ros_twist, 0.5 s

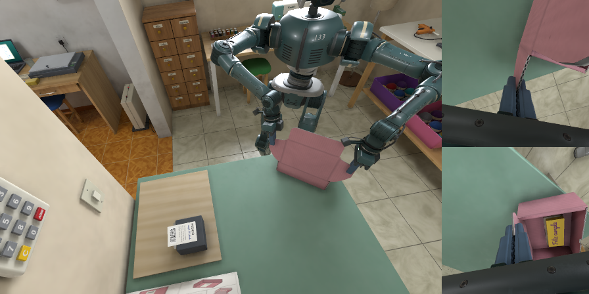R 498 3 982, 16 19 -97, -98 14 -14, 2. L 528 324 981, 15 -11 -98, -99 2 -15, 2. Base. Camera 1130 107 1727, -54 -33 -78, -43 90 -8

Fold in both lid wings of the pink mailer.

right_twist: {linear: {x: -0.038, y: 0.012, z: -0.006}, angular: {x: 0.10, y: -0.02, z: -0.71}}
right_gripper: {position: 0.000}
left_twist: {linear: {x: -0.038, y: -0.006, z: -0.006}, angular: {x: -0.15, y: -0.01, z: 0.69}}
left_gripper: {position: 0.000}
cmd_vel: {linear: {x: 0.000, y: 0.000}, angular: {z: 0.000}}
